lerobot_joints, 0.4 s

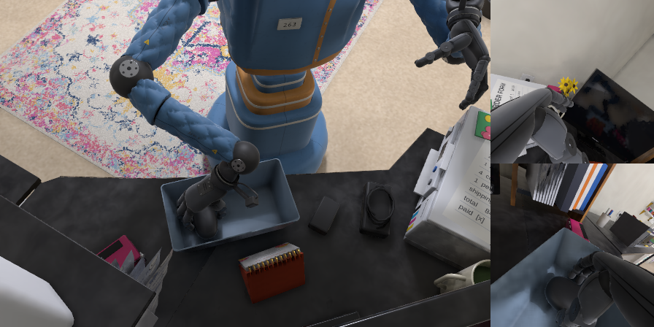R joints 88 49 -92 96 50 -102 140, 590 -382 37, 14 -1 -99, 0 -100 1, 58, tips 17 9 124, 27 84 125, 6 84 125, -16 84 121. L joints 54 29 -14 140 37 -90 107, 544 145 358, 43 -84 -32, -88 -47 6, 96, tips 17 13 122, 29 -106 124, 6 -107 125, -18 -107 121. Torso joints 240. Camera 955 -404 1009, -44 15 -88, 26 96 3
{"right_j1.pos": 88.2, "right_j2.pos": 49.5, "right_j3.pos": -92.5, "right_j4.pos": 95.6, "right_j5.pos": 50.2, "right_j6.pos": -101.7, "right_j7.pos": 140.2, "right_grip.pos": 61, "right_thumb_x.pos": 17.0, "right_thumb_y.pos": 9.0, "right_thumb_z.pos": 123.8, "right_index_x.pos": 26.9, "right_index_y.pos": 84.0, "right_index_z.pos": 124.8, "right_middle_x.pos": 5.6, "right_middle_y.pos": 83.6, "right_middle_z.pos": 124.8, "right_ring_x.pos": -15.9, "right_ring_y.pos": 84.1, "right_ring_z.pos": 120.9, "left_j1.pos": 54.5, "left_j2.pos": 29.2, "left_j3.pos": -14.1, "left_j4.pos": 139.6, "left_j5.pos": 37.1, "left_j6.pos": -90.0, "left_j7.pos": 107.0, "left_grip.pos": 100, "left_thumb_x.pos": 16.8, "left_thumb_y.pos": 12.6, "left_thumb_z.pos": 122.0, "left_index_x.pos": 29.1, "left_index_y.pos": -105.9, "left_index_z.pos": 123.5, "left_middle_x.pos": 5.6, "left_middle_y.pos": -106.9, "left_middle_z.pos": 124.6, "left_ring_x.pos": -18.0, "left_ring_y.pos": -107.0, "left_ring_z.pos": 121.0, "t1.pos": 239.9}

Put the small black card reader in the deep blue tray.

{"right_j1.pos": 96.1, "right_j2.pos": 52.1, "right_j3.pos": -89.8, "right_j4.pos": 100.6, "right_j5.pos": 54.3, "right_j6.pos": -108.5, "right_j7.pos": 135.3, "right_grip.pos": 61, "right_thumb_x.pos": 17.1, "right_thumb_y.pos": 8.4, "right_thumb_z.pos": 123.8, "right_index_x.pos": 26.6, "right_index_y.pos": 84.3, "right_index_z.pos": 124.8, "right_middle_x.pos": 5.6, "right_middle_y.pos": 83.8, "right_middle_z.pos": 124.8, "right_ring_x.pos": -15.6, "right_ring_y.pos": 83.5, "right_ring_z.pos": 120.9, "left_j1.pos": 54.4, "left_j2.pos": 29.2, "left_j3.pos": -14.1, "left_j4.pos": 139.6, "left_j5.pos": 37.1, "left_j6.pos": -90.0, "left_j7.pos": 107.0, "left_grip.pos": 100, "left_thumb_x.pos": 16.8, "left_thumb_y.pos": 12.6, "left_thumb_z.pos": 122.0, "left_index_x.pos": 29.1, "left_index_y.pos": -105.9, "left_index_z.pos": 123.5, "left_middle_x.pos": 5.6, "left_middle_y.pos": -106.9, "left_middle_z.pos": 124.6, "left_ring_x.pos": -18.0, "left_ring_y.pos": -107.0, "left_ring_z.pos": 121.0, "t1.pos": 240.0}
